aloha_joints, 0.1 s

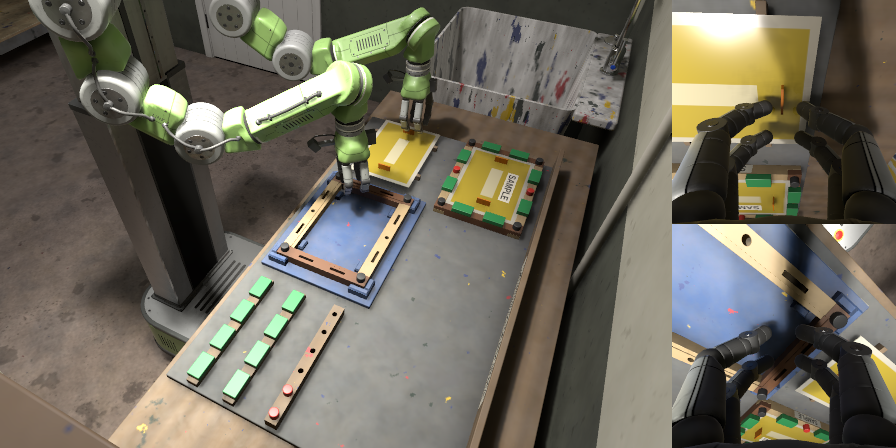R joints -31 2 37 76 123 145 26, 466 38 84, 6 5 -100, -61 79 0, 24, tips 18 -20 146, 18 20 146, -18 20 147, -18 -20 147. L joints 21 -2 41 73 132 135 19, 506 349 64, 10 0 -99, 0 100 0, 24, tips 18 20 146, 18 -20 147, -18 -20 147, -18 20 147. Torso joints 725. Base. Camera 800 -720 813, -31 62 -72, 89 45 0
[0.362, -0.029, 0.708, 1.273, 2.301, 2.354, 0.340, 0.19, 0.018, 0.020, 0.146, 0.018, -0.020, 0.147, -0.018, -0.020, 0.147, -0.018, 0.020, 0.147, -0.540, 0.036, 0.650, 1.333, 2.150, 2.527, 0.452, 0.19, 0.018, -0.020, 0.146, 0.018, 0.020, 0.146, -0.018, 0.020, 0.147, -0.018, -0.020, 0.147, 0.725, 0.000, 0.000, 0.000]

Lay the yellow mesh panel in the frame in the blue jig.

[0.363, -0.029, 0.708, 1.272, 2.302, 2.354, 0.339, 0.19, 0.018, 0.020, 0.147, 0.018, -0.020, 0.147, -0.018, -0.020, 0.147, -0.018, 0.020, 0.147, -0.631, 0.233, 0.491, 1.263, 2.181, 2.446, 0.845, 0.18, 0.018, -0.020, 0.146, 0.018, 0.020, 0.146, -0.018, 0.020, 0.147, -0.018, -0.019, 0.147, 0.725, 0.000, 0.000, 0.000]
